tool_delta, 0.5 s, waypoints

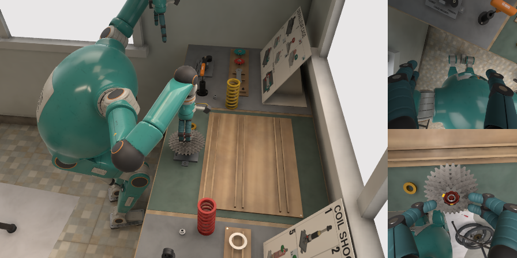R -27 853 859, -1 100 -2, -10 -2 -99, 55, tips 0 -36 134, 12 35 135, -12 36 135. L -138 707 1327, 0 100 0, 22 0 -98, 126, tips 0 75 145, 12 -74 147, -12 -74 147. Base. Camera 958, 0 70 72, 100 0 0

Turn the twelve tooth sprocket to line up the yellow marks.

R501500517500500499499t500500500i500500500m500499499 L500500500500500500500
